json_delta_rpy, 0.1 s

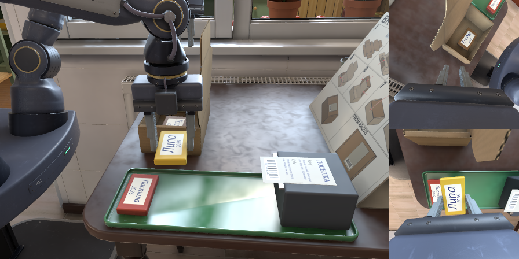R 520 -148 111, 0 0 -100, 99 10 0, 53. L 481 265 188, 8 -42 -90, -87 -47 14, 27. Base. Camera 630 -631 410, -12 87 -48, 99 13 -3

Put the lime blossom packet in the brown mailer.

{"right": {"position": {"x": -12.3, "y": 17.6, "z": 1.3}, "rotation": {"roll": 0.0, "pitch": 0.1, "yaw": -1.0}, "grip": 0.41}}
